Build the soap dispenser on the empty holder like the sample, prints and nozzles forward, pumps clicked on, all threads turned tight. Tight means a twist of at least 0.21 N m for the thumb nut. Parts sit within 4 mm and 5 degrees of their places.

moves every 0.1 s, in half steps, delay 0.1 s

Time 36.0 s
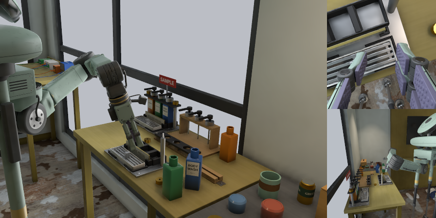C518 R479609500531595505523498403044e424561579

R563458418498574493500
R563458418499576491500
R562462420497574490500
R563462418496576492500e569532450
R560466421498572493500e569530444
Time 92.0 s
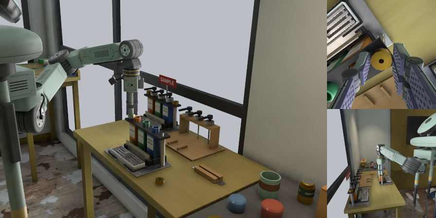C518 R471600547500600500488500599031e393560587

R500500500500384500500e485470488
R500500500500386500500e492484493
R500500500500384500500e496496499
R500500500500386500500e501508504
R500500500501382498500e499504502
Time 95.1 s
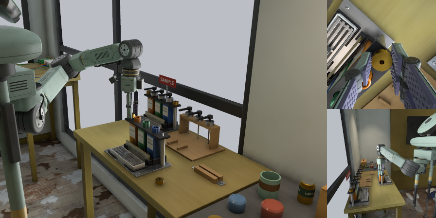C518 R470600546499600500521500598026e396565589

hold
R502500501500452500510
R504500501500404500505
R504500501501382498500
R500500500501382498500e473442480
R500500500500384500500e479460486
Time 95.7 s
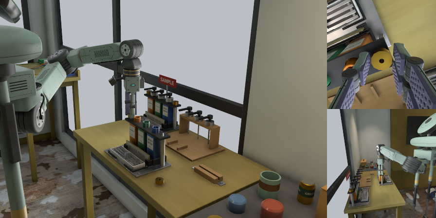C518 R471600547500600500468500595031e393559587

R500498500498384499500e491478490
R500500500498384499500e498498499
R500500500500382500500e501508504
R500500500500384500500e500502500
R500500500500384500500e500502500
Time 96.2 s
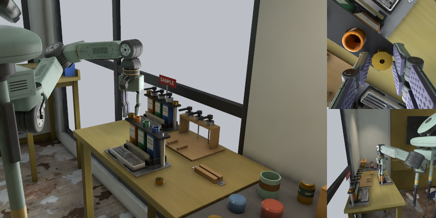C518 R471600547500600500402500519031e390554585

R500500500500384500500e498496499
R500500500500384500500e498496499
R500500500500382500500e498498499
R500500500500400500492e500500500
R500500500500478500500
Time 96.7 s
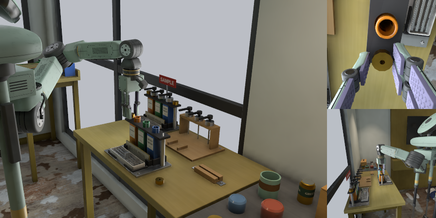C518 R471600547500600500435500424031e390553585

R500500500500564500500
R500500500500608500500
R500500500500616500500e517538512
R500500500500616500496e509520505
R500500500500614500500e500500500
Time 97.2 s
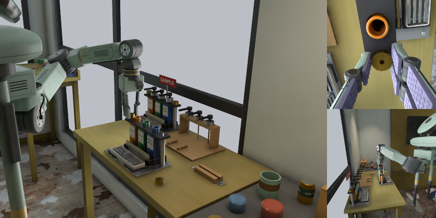C518 R471600546500600500409500459026e394561588

R502500501500618500500e500500500
R501500503500616500500e500500500
R501500503500616500500e498498499
R501500503500616500500e499502502
R502500501501616498500e498496499
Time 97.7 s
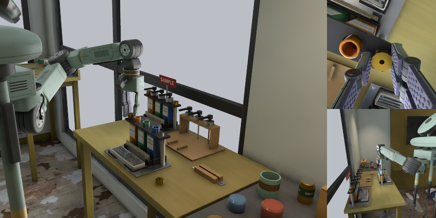C518 R470600546499600500419500558026e394561588

R502500501501616498500e503510503
R502500501501616498500e502504501
R504500501500600500510e504506501
R504500501500522500505
R504500501501440498500
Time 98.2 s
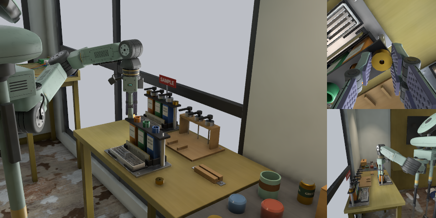C518 R470600546499600500506500600026e394562588

R500500500501394498500e474448482
R498498499500382500500
R500500500500386500500e488476492
R500500500500386500500e497500501
R500500500498384499500e498498499
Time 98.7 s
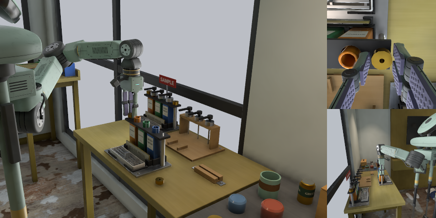C518 R471600547500600501425499566031e390553585

R500500500500382500500e498498499
R500500500500384500500e503508503
R500500500500386500500e499502502
R500500500500386500500e500500500
R500500500500384500500e497494497
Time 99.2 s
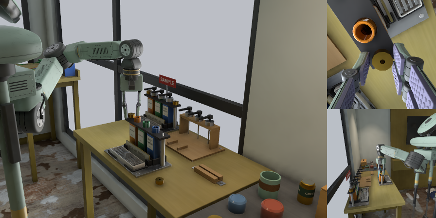C518 R471600547500600500402500478031e390553585

R500500500500384500500e498500499
R500500500500400500492e504512506
R500500500500478500500e516538516
R500500500500562500500
R500500500500606500500
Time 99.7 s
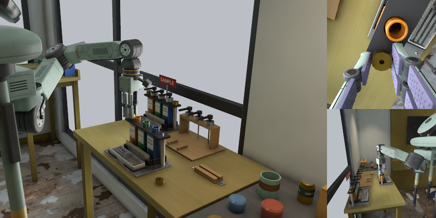C518 R471599547500600500447500415027e391556586

R500500500500616500500e510524508
R500500500500616500496e500500500
R500500500500618500500e498498499
R502500501500614500500e498496499
R502500501500614500500e500500500
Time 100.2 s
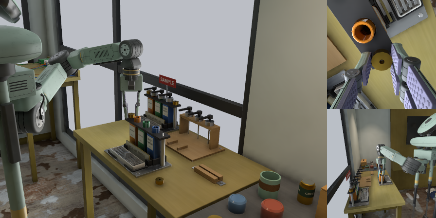C518 R470599546500600500400500500026e394562588

R502500501500614500500e497500501
R502500501500616500500e498496499
R502500501501616498500e499504502
R502500501501618498500e498498499
R502500501500614500500e503508503
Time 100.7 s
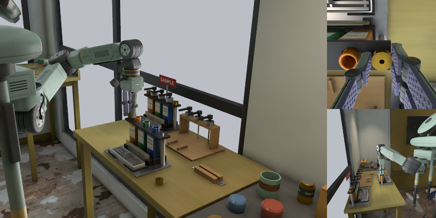C518 R470600546500600500450500587026e394562588

R502500501500608500500
R502500501500570500500
hold
hold
hold
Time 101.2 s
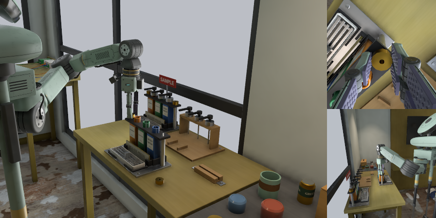C518 R470600546499600500520500598026e396566589

R502500501501454498510
R502500501501406498505e477456488
R502500501500384500500
R502500501498382499500
R502500501499386497500
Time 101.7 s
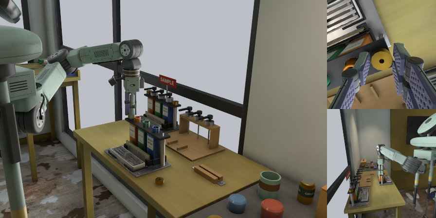C518 R470600546499600500467499595031e393559587

R500500500500386500500e486474491
R498500499500382500500e500500500
R500500500500386500500e501504503
R500500500500386500500e500500500
R500498500500384500500e500498500
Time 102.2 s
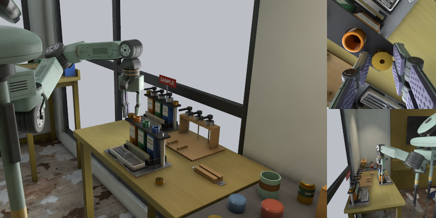C518 R471600547500600500402500519031e390554585

R500500500500382500500e499502502
R500500500500386500500e499502502
R500500500500384500500e499504502
R500500500500400500492e500502500
R500500500500478500500
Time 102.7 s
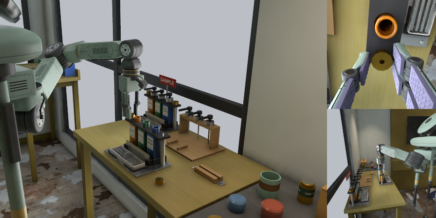C518 R471600547500600500435500424031e390554585

R500500500500562500500
R500500500500608500500
R500500500500616500500e517536512
R502500501500616500496e508520507
R502500501500614500500e500500500
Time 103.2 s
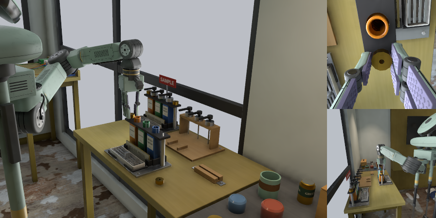C518 R470600546500600500405500469026e394562588

R502500501500614500500e500500500
R502500501500618500500e498496499
R502500501500616500500e498496499
R502500501500616500500e502502501
R502500501500616500500e498498499
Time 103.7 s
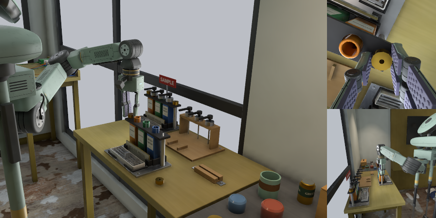C518 R470600546500600500419500558026e394562588

R502500501500614500500e500500500
R502500501500616500500e498496499
R502500501500600500510
R502500501501522498505
R502500501501440498500e484468490
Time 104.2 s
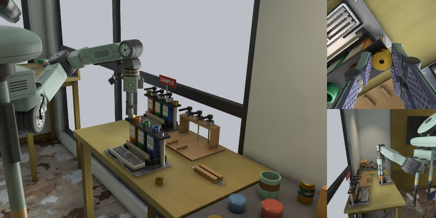C518 R471600546500600500510500600029e395563588

R500498500500394500500
R500498500498382499500
R500500500498384499500e485472488
R499500502500384500500e496496499
R500500500500384500500e500498500
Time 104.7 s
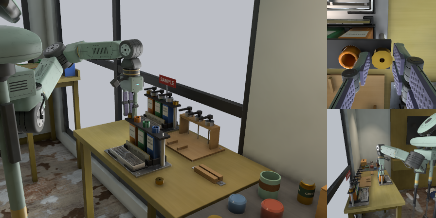C518 R471600547500600500432500574031e390553585

R500500500500384500500e499502502
R498500499500384500500e499496497
R500500500500386500500e498498499
R500500500500384500500e503506503
R500500500500384500500e502504501
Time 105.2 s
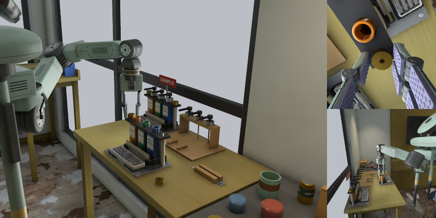C518 R471599547500600500402500478031e390553585

R500502500500382500500e498500499
R500500500500400500492e498498499
R500500500500476500500
R500500500500562500500
R502500501500608500500
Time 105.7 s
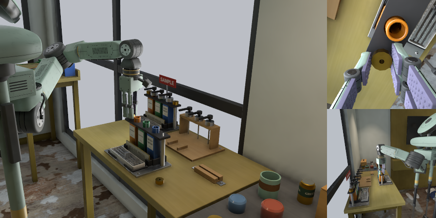C518 R470599547500600500447500415027e391554585

R502500501500618500500e515534512
R502500501500618500496e506518506
R502500501500618500500e499504502
R502500501500616500500e498496499
R502500501500616500500e499502502
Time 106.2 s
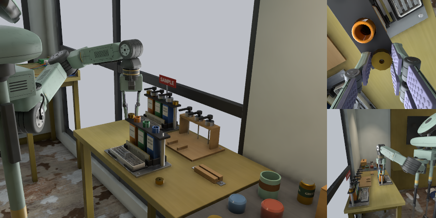C518 R470600546500600500400500499026e394562588

R502500501500616500500e501506503
R502500501500612500500e503508503
R502500501500584500500
R502500501500558500500e498498499
R502500501500542500500e491484495
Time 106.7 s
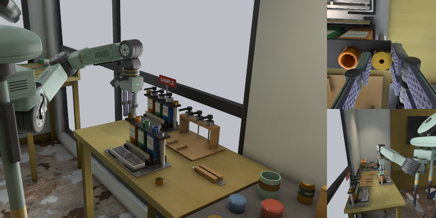C518 R470600546499600500442500582026e395563588

R502500501501538498500
R502500501501538498500
R502500501500544500500e503506503
R502500501500570500500e498494499
R502500501500590500500
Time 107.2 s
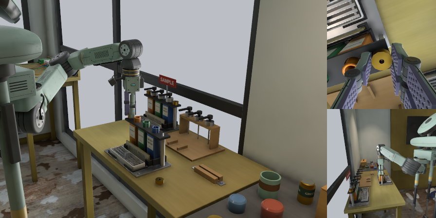C518 R470600546500600500477500597026e394563588

R502500501501566498500
R502500501499526497500
hold
R502500501500500500500
hold
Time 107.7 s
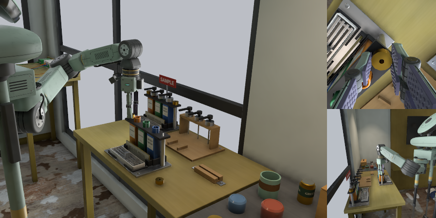C518 R470600546500600500520500598026e395565589

R502500501500490500510e497490497
R502500501500452500505e488472492
R502500501500410500500
R500500500500386500500
R500498500501384498500
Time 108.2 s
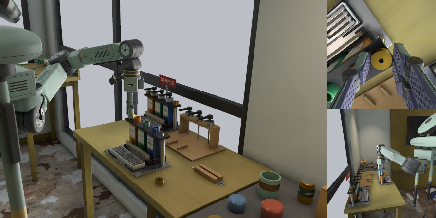C518 R471600547500600500488500599031e393560587

R500500500500386500500e485468488
R500500500500386500500e491484495
R500500500500386500500e498496499
R500500500500384500500e501508504
R500500500500384500500e499504502
